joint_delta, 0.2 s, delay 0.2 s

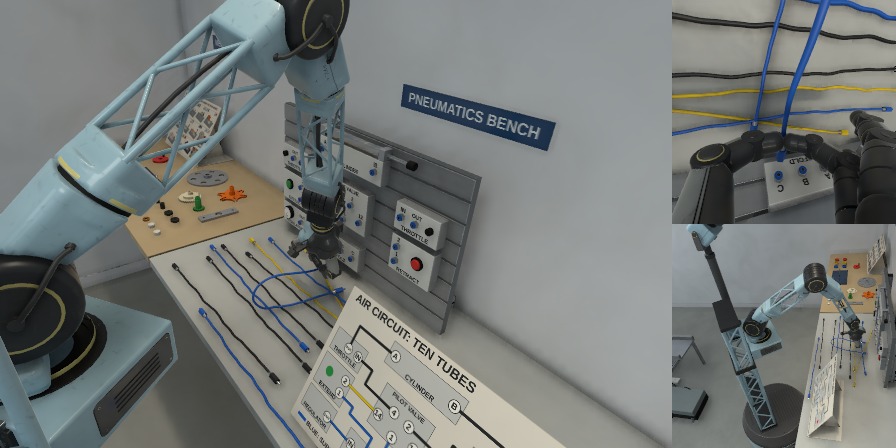R joints 36 48 21 113 -20 7 -60, 713 -162 91, 31 11 -94, 52 81 27, 0, tips 0 -12 159, 30 95 176, 0 9 161, -30 95 176. Torso joints 603. Base. Camera -202 -471 769, 84 25 -49, 31 -95 5

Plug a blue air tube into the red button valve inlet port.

R515545509455482501475500t500518487i500501500m500473481r500500500 B500500500
